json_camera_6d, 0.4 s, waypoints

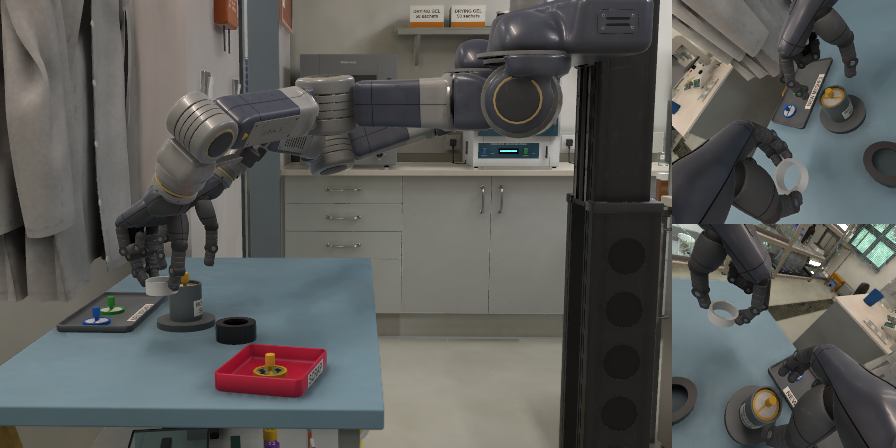R -237 55 1250, 1 100 5, -88 3 -47, 62, tips 15 8 125, 24 85 125, 6 86 125, -10 40 66, -22 39 59. L -241 74 1096, 0 99 14, 75 9 -65, 38, tips 15 -20 124, 23 -72 125, 6 -72 125, -10 -41 61, -22 -40 56. Base. Camera 331, 0 -99 -14
{"right": {"position": [-0.237, 0.055, 1.250], "rotation": [0.472, 0.044, -0.881, -0.882, 0.031, -0.471], "gripper": 0.062, "thumb": [0.015, 0.008, 0.125], "index": [0.024, 0.085, 0.125], "middle": [0.006, 0.086, 0.125], "ring": [-0.010, 0.040, 0.066], "little": [-0.022, 0.039, 0.059]}, "left": {"position": [-0.241, 0.074, 1.096], "rotation": [0.658, -0.103, 0.746, 0.753, 0.091, -0.651], "gripper": 0.038, "thumb": [0.015, -0.020, 0.124], "index": [0.023, -0.072, 0.125], "middle": [0.006, -0.072, 0.125], "ring": [-0.010, -0.041, 0.061], "little": [-0.022, -0.040, 0.056]}, "base": [0.000, 0.000, 0.000]}

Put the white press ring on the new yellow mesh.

{"right": {"position": [-0.220, 0.043, 1.294], "rotation": [0.223, -0.311, -0.924, -0.974, -0.102, -0.201], "gripper": 0.067, "thumb": [0.015, 0.005, 0.124], "index": [0.024, 0.088, 0.125], "middle": [0.006, 0.088, 0.125], "ring": [-0.010, 0.040, 0.066], "little": [-0.021, 0.039, 0.060]}, "left": {"position": [-0.241, 0.074, 1.096], "rotation": [0.657, -0.103, 0.746, 0.753, 0.090, -0.651], "gripper": 0.023, "thumb": [0.015, -0.024, 0.124], "index": [0.023, -0.069, 0.125], "middle": [0.007, -0.072, 0.124], "ring": [-0.010, -0.041, 0.061], "little": [-0.021, -0.040, 0.056]}, "base": [0.000, 0.000, 0.000]}
